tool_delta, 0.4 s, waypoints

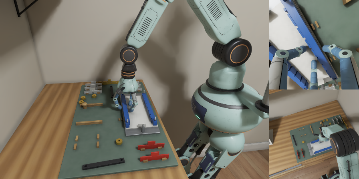R -25 454 692, -2 100 -4, -63 2 78, 48, tips 0 -31 147, 29 17 147, -27 15 147. Base. Camera 1353, 1 47 88, 100 -2 0

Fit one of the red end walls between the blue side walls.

R500500492500500500499t500500500i498499500m500500500
